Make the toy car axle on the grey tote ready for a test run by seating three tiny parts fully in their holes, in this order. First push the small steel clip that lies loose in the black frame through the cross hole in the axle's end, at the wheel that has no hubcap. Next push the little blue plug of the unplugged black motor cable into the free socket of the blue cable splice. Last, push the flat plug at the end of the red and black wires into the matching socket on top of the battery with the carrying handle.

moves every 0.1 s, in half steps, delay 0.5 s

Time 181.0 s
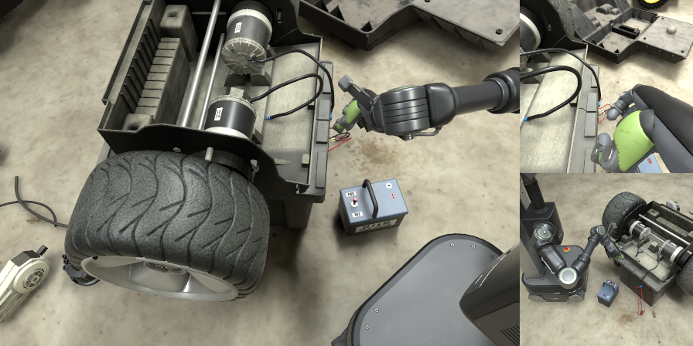C562 R529674368438578504549534580013t518531598i521570598m506550571r488546564l474544558e620645359

R505496506474532511500e504486503
R505496506476530510500e506484504
R505498506476530510500
R505498506476530510500
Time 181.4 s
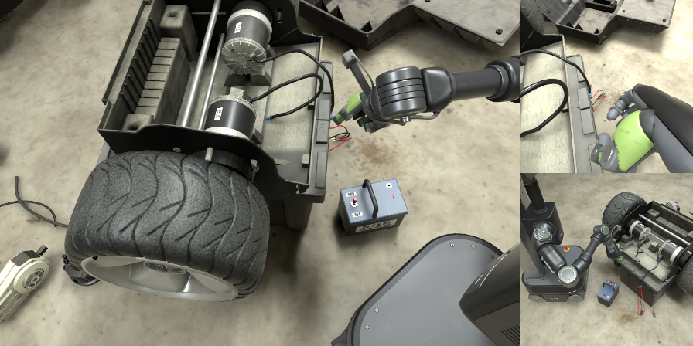C562 R530674370434575505561550561013t518531598i521570598m506550571r488546564l474544558e619642360

R504496507476530510500
R505496506476530510500e507488501
R505498506476532510500
R505496506476530510500
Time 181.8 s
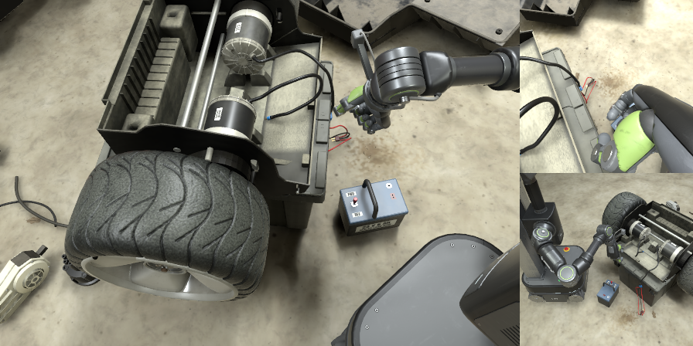C562 R531674371430571508568563537013t518531598i521570598m506550571r488546564l474544558e620640361

R504498507474530511500
R502498508472528512500
R500496509472526512500
R498496510471522513500
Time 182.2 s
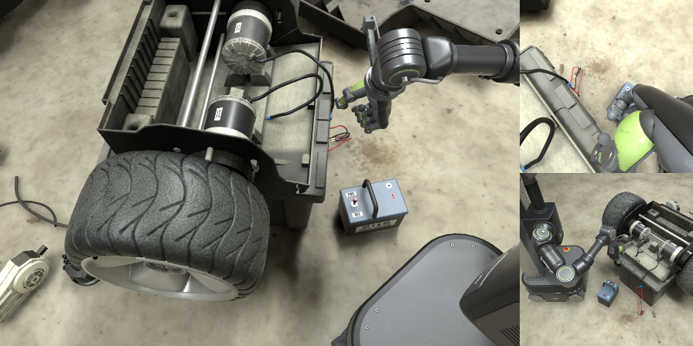C562 R532673373427567511568572511013t518531598i521570598m506550571r488546564l474544558e622639361

R498496510469522514500e515490499
R496498511469522514500
R496496511469522514500
R496496509470520515500
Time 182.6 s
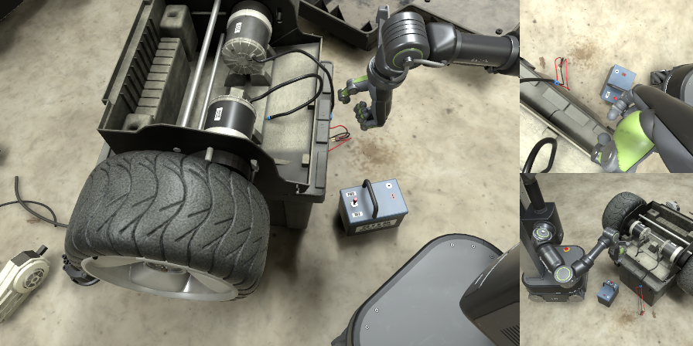C562 R533673374425564514563577486013t518531598i521570598m506550571r488546564l474544558e623639360

R497496508470520515500e514492497
R497498508469522514500
R498498510469522514500
R496498511469522514500
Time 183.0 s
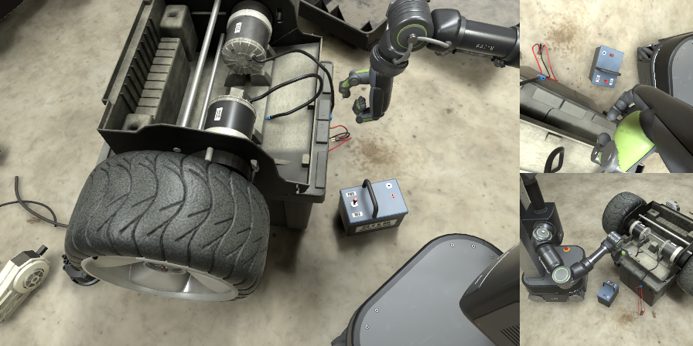C562 R532672377421560513552576461013t518531598i521570598m506550571r488546564l474544558e625638360

R496496511470522515500
R496496509470522515500e512498496
R497498508469520514500e513498495
R497496508469520514500
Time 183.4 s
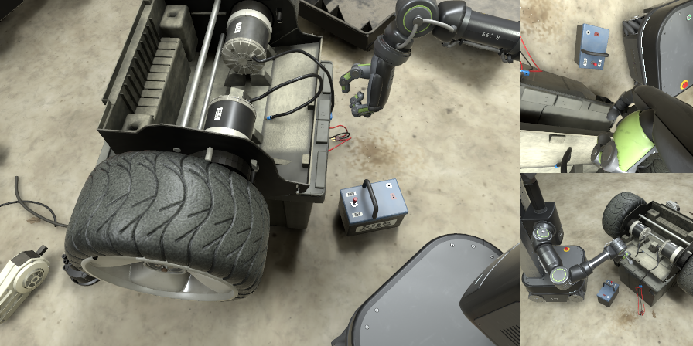C562 R532672379418555513537569438013t518531598i521570598m506550571r488546564l474544558e628637359

R498498510469522514500
R496496511470522515500
R496498509470522515500
R496496509469522514500
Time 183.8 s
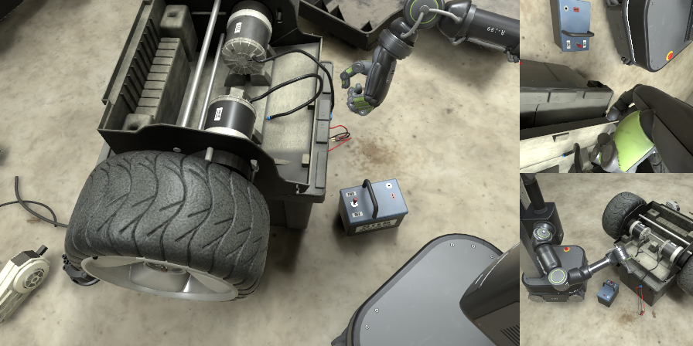C562 R531671381414549515517554418013t518531598i521570598m506550571r488546564l474544558e630637358

R496496509469522514500
R497496508470522515500
R497498508470522515500
R497498508472518512500
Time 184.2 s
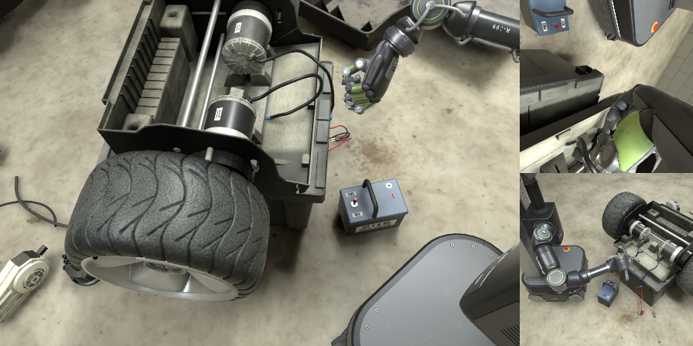C562 R530671383412544517500536407013t518531598i521570598m506550571r488546564l474544558e632639357

R496498506478514509500
R496498502488508506500
hold
hold
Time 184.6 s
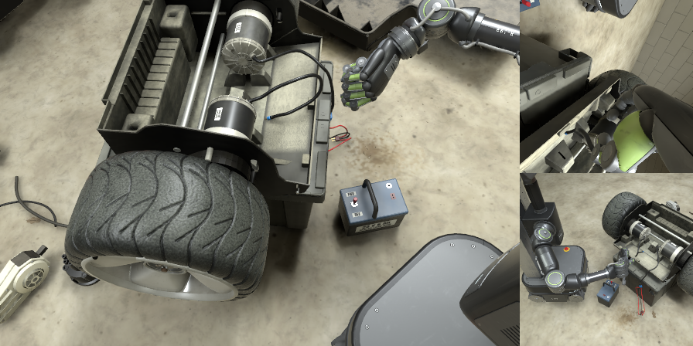C562 R529670385411540522482514403013t518531598i521570598m506550571r488546564l474544558e635641356

hold
hold
hold
R501498497
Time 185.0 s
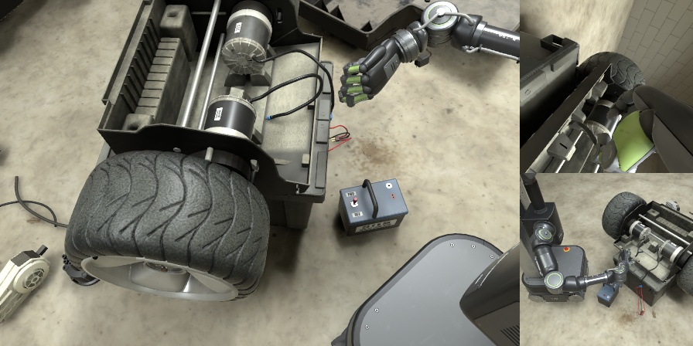C562 R529670386411538524474500404013t518531598i521570598m506550571r488546564l474544558e635642355

hold
R499498498
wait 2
R480504501490506503500
R462512504479510506500
R452518506474512506500
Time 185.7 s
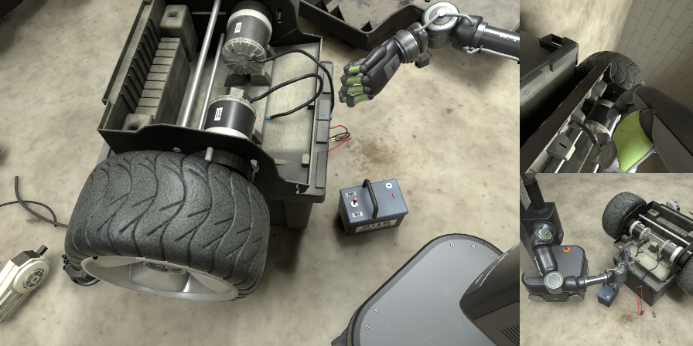C562 R529670386410537524474500404013t518531598i521570598m506550571r488546564l474544558e635642355

R454518507479512506500
R461512506487508505500
R471510505
R484504504
hold
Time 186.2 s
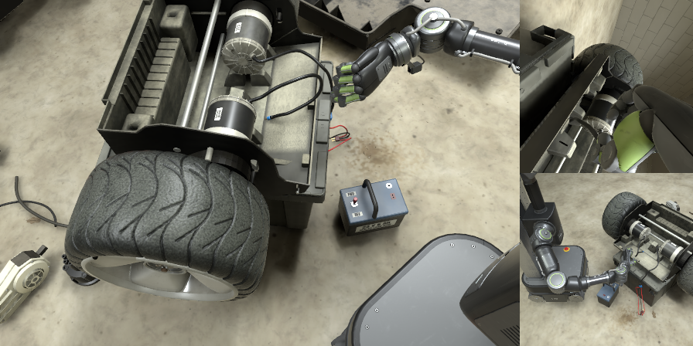C562 R523672387411537525469488406013t518531598i521570598m506550571r488546564l474544558e631645356

hold
R499498498
hold
Rt500505499i500495499
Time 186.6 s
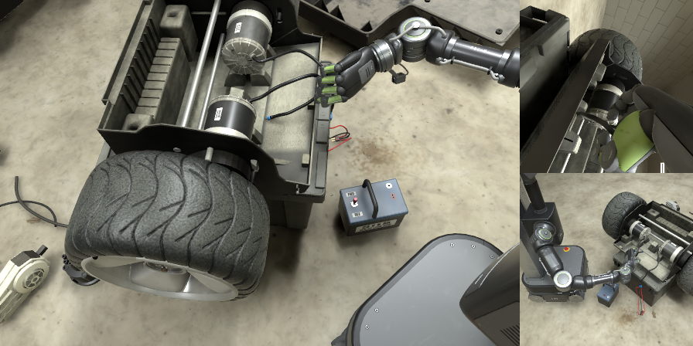C562 R517674388411537525466482408013t518531598i521570598m506550571r488546564l474544558e625648356

hold
Ri500495499
Rt500502500i501495499
Ri501495499
Rt500501500i501495499
Rt500502500i500496499
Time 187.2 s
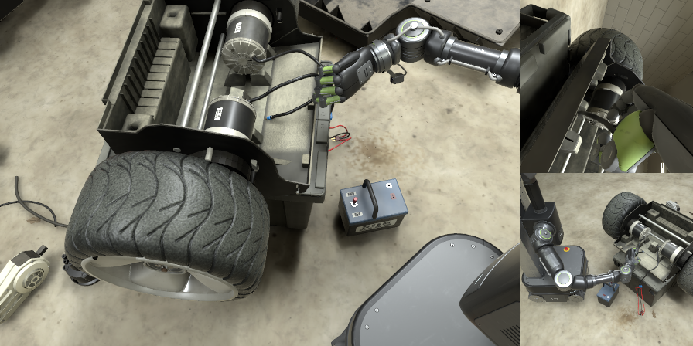C562 R517674388411537526466482408010t518533597i521568597m506550571r488546564l474544558e625648357

Rt500503500i500496499
Rt500504500i500495499
Rt500504500i501495498
Rt501501500i501499499
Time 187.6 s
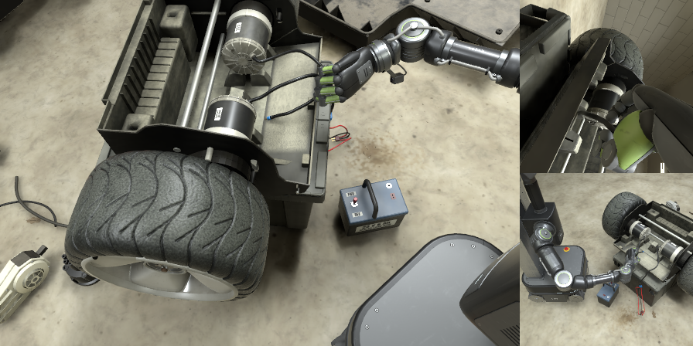C562 R517674388411537526466482408004t518536597i522562596m506550571r488546564l474544558e625648356

Rt501504498i501496497m500500499r500500499
Rt502506497i501494496m500499497r500500497l500500498
Rt502507496i501493496l501500498
Rl501500498
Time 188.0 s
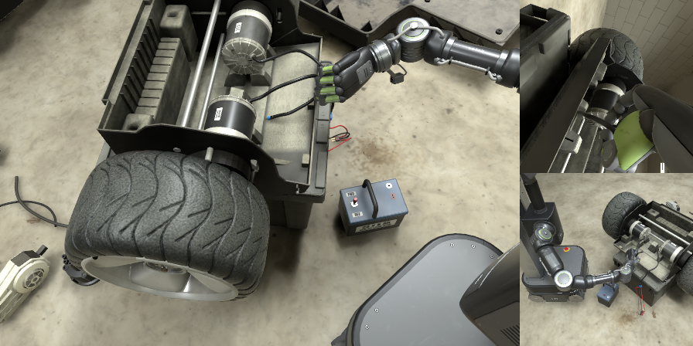C562 R517674388411537526466482408002t518537598i522560597m506550571r488546564l474544558e625648356

Rm500500497r500500498l501500498
Rr500500498
Rr500500498l500500498
Rm500500497r500500498l500500498
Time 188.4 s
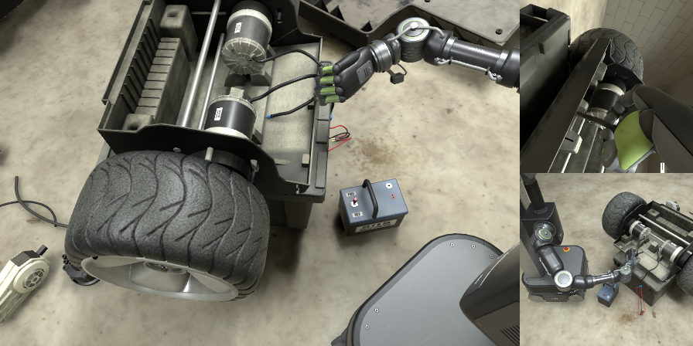C562 R517674388411537526466482408001t518538597i522559596m506550570r488546562l474544557e625648356

Rr500500498
R500496500r500500498l500500498
R503484501m500500497r500500498
R504470500
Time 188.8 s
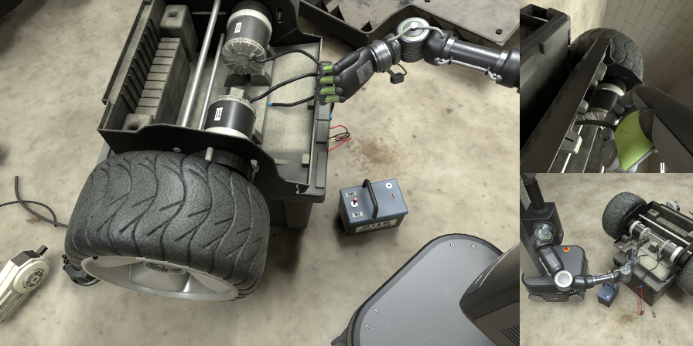C562 R517674388411537526466482408000t518538596i522558596m506551569r488546560l475544555e625648356

R507454501r500501498l500501499
R506444499502500499500m500500498
R504438503507498501500m500500498
R500438500512496501500m500500498r500501499
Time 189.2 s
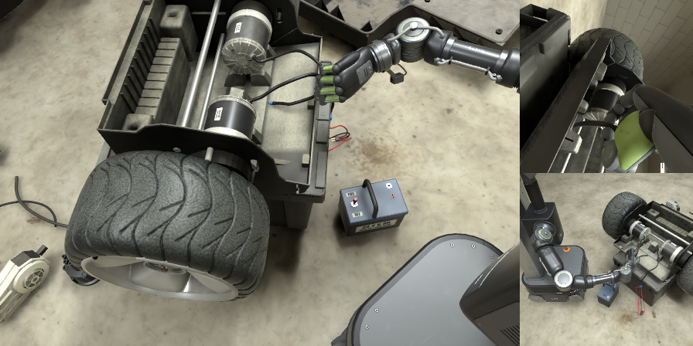C562 R517674388411537525466482408000t518538596i522558596m506551568r488546557l475544552e625648357

R496440502517494503500m500500498l500501500
R494442501521492503500
R491450500521492503500m500499498
R491458500519492502500
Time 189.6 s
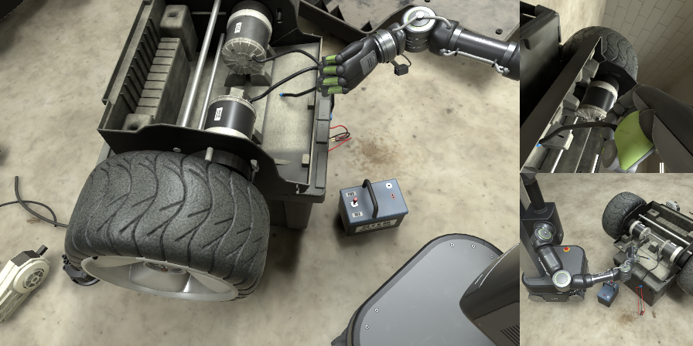C562 R518665389411537526466483408000t518539596i522558596m506552565r488547556l475545551e627644358

R496474500
Rm500499499
Rt501505498
hold
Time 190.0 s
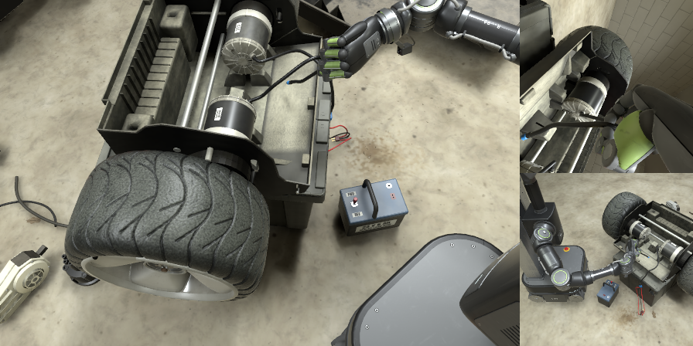C562 R517654389409533526470494405000t519539596i522558596m506552563r488548555l474546551e627640359

hold
hold
R499498498502500499500
hold
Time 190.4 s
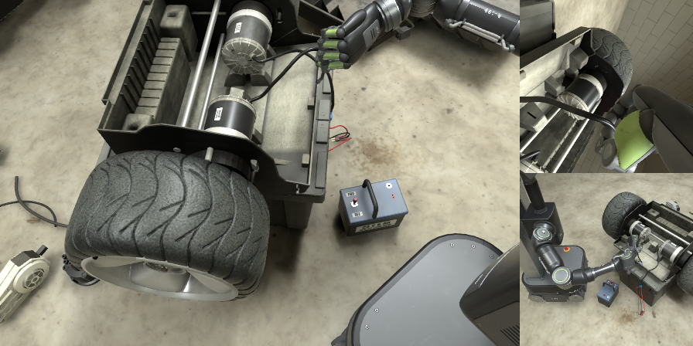C562 R516649390408531526473500404000t519539595i522558595m506551561r488548555l474546551e625639360

R503498496501500497500
R507500492497500490500
R513502487495500482500
R517506480494500474500
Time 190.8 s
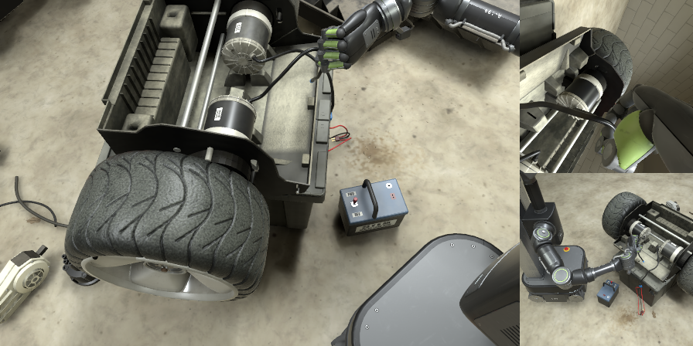C562 R516649390408531526473499404000t519539596i522558595m506550561r488548555l474546551e625639360

R520512478495500471500
R521522480494500474500
R519532484494500479500
R518540487495500480500
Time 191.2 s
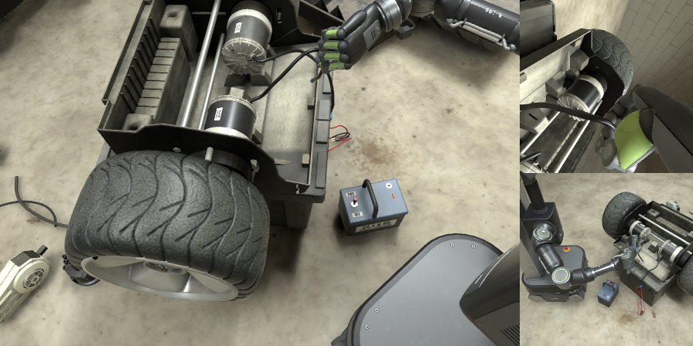C562 R517650389409533526473500404000t519539596i522558595m506550561r488548555l474546551e626638360

R517542489496500484500
R513536491495500487500
R510528493497500490500
hold
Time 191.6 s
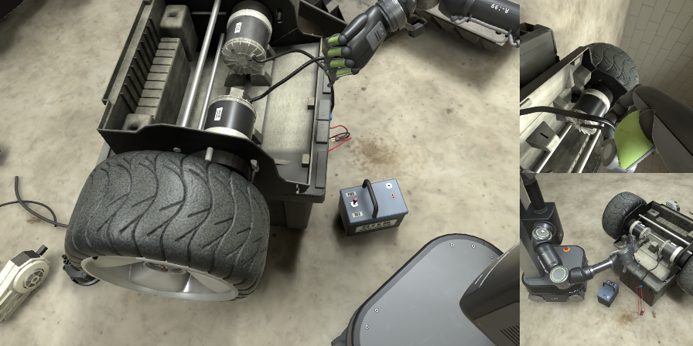C562 R521654385418551524473501404000t519539596i522558595m506550561r488548555l474546551e628635360

hold
hold
hold
R500500500e499510498
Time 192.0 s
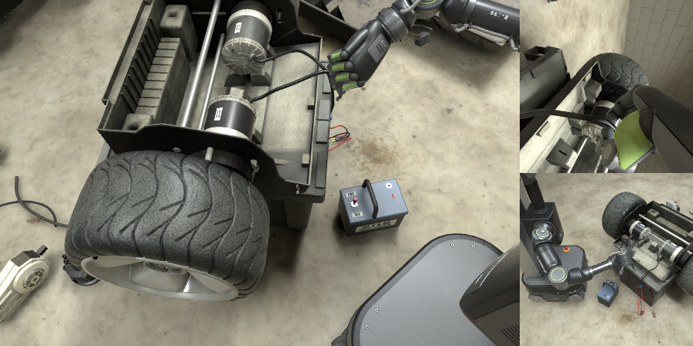C562 R524662383424561522473500404000t519539596i522558596m506550561r488548555l474546551e629635359

R500508500e499518498
R499522498e500528500
R499536498e500538500
R500548500e500544500
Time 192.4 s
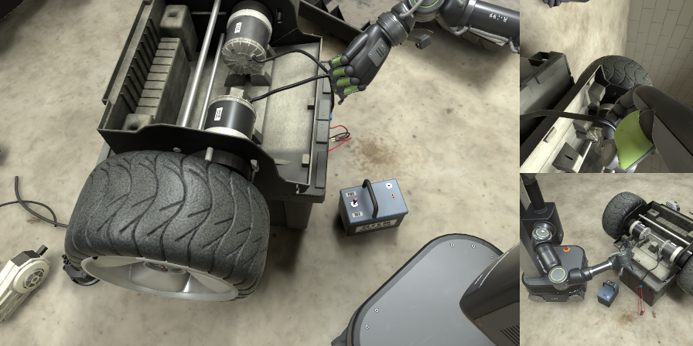C562 R525663383424562522473501404000t519539596i522558596m506550561r488548555l474546551e629635359

R502556499e500548500
R501554497e500548500
R499546498e500546500
R499540498e500544500
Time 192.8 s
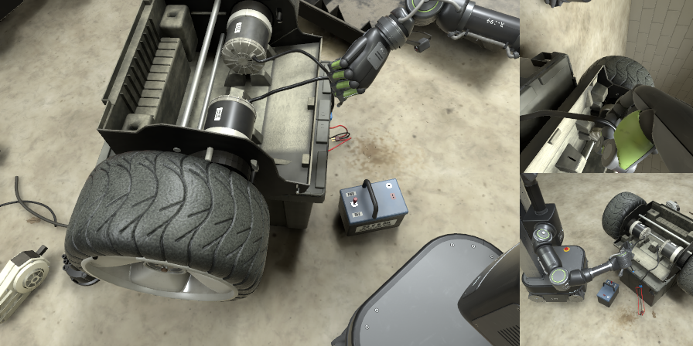C562 R525667383424562522473501404000t519539596i522558596m506550561r488548555l474546551e629640359

R500542500e500544500
R500544500e500544500
R500540500e500544500
R501542497e500544500
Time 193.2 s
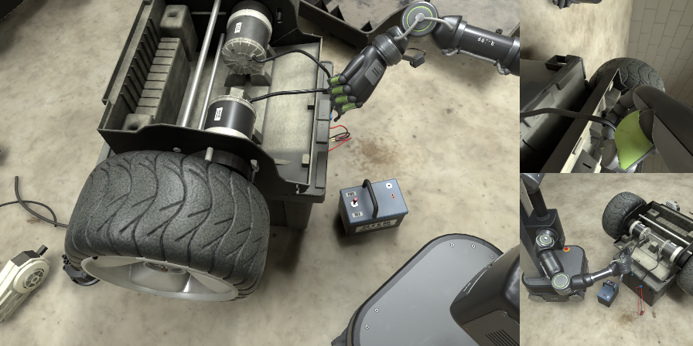C562 R525677383424562522473501404000t519539596i522558596m506550561r488548555l474546551e629648359

R501542497e502542499
R502540499e502540499
R505534502t501505498e503538501
R508524503i501494496e504530500
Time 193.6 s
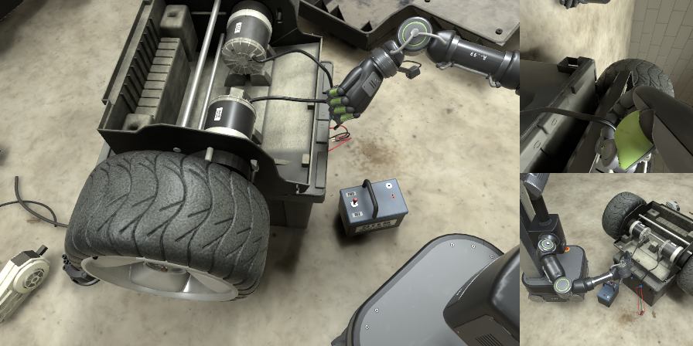C562 R525687383424562522473501404000t519539596i522558596m506550561r488548555l474546551e629659359

Rt502505497
hold
hold
hold
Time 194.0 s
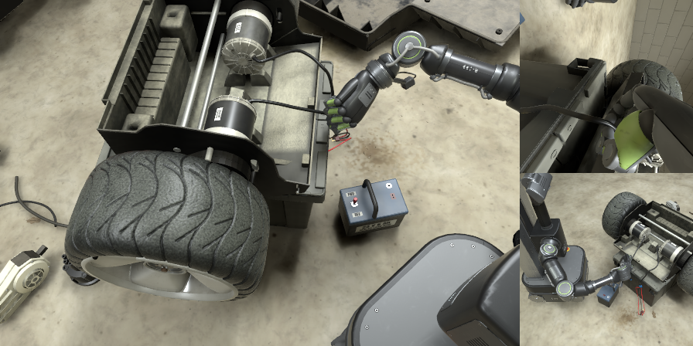C562 R524694382424561522473501404000t517540596i522558596m506550561r488548555l474546551e628667359

hold
R500500500500500500500
hold
hold
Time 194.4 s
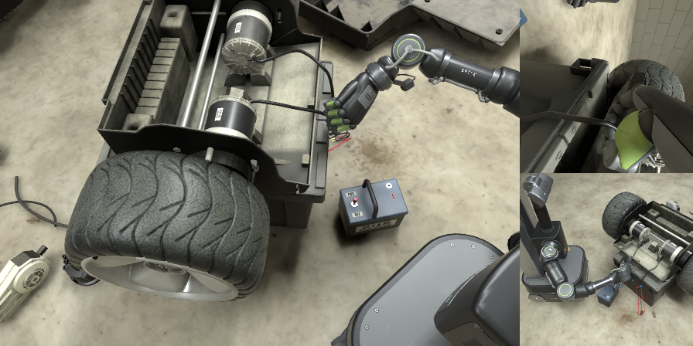C562 R524694383424561522473501404000t516540596i522558596m506550561r488548555l474546551e628668360

Rt503505498
hold
R500498500
hold
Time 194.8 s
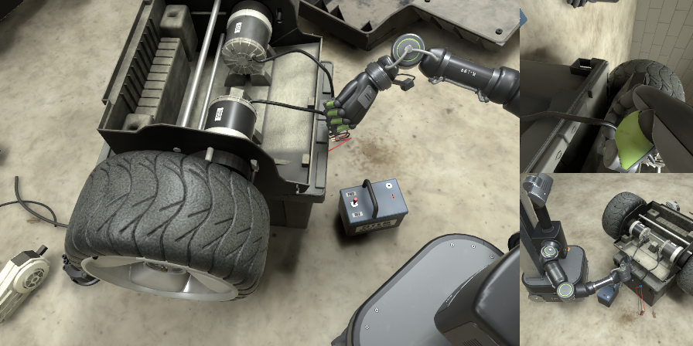C562 R524694383424561522472501404000t516540596i522558596m506550561r488548555l474546551e628668360

hold
hold
R500498500
hold
hold
